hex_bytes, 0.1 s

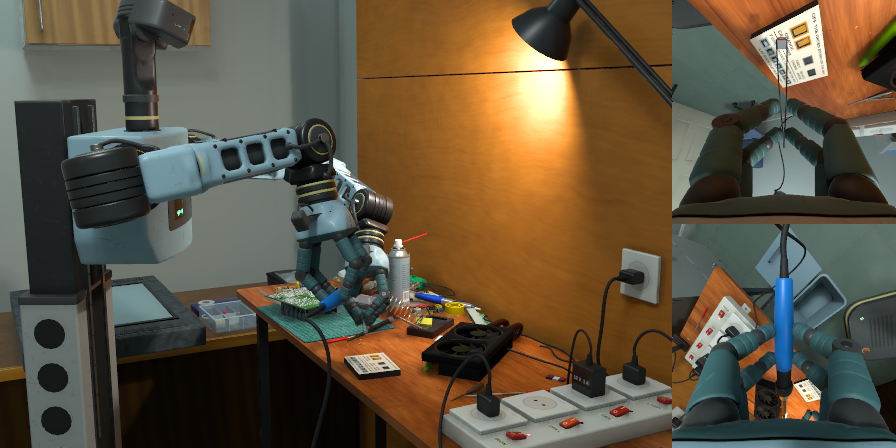R 0 290 1079, 20 96 -18, -91 25 32, 13, tips 18 -14 131, 19 15 130, -19 15 130, -19 -15 130. L 46 412 1365, -9 82 -56, 99 1 -15, 4, tips 19 9 131, 19 -11 131, -19 -8 131, -19 8 131. Base. Camera 517, 0 17 99, 100 1 0

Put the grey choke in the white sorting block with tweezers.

800800800800800800FFF8008008008008008008008008008008008007C48758807577F6701FFF800800800800800800800800800800800800800800800
